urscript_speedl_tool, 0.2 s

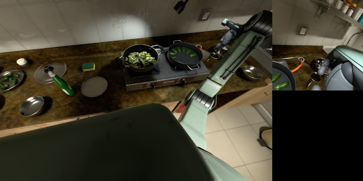R 486 382 559, -6 96 29, 63 -19 75, 16, tips 22 32 128, 23 81 131, 8 52 89, -13 49 79. Base. Head 76 58. Camera 1526, 0 85 53, 100 0 0

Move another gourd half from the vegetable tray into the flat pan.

speedl(in_tool([0.000, 0.000, 0.000, 0.00, 0.00, 0.00]), a=5)
rq_move(220)
set_thumb([0.000, 0.000, 0.000])
set_index([0.000, 0.000, 0.000])
set_middle([0.000, 0.000, 0.000])
set_ring([0.000, 0.000, 0.000])
set_base([-0.083, 0.000, -0.01])
set_head([0.00, 0.00])
